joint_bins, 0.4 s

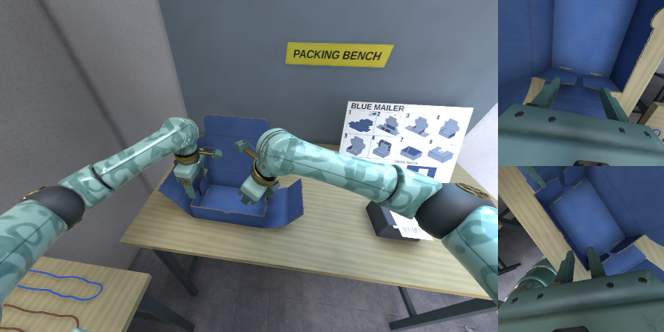R joints 78 12 -79 98 95 -95 44, 449 66 999, 17 32 -93, 92 -38 4, 25. L joints 59 39 -53 92 106 -125 -7, 509 251 944, 2 -1 -100, -100 4 -2, 76. Torso joints 365. Base. Head 9 43. Camera 136 13 1408, 72 12 -68, 16 -99 0

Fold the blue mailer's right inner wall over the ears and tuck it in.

139 160 126 159 123 120 188 59 128 128 128 128 128 128 128 176 128 128 128 128 128 128
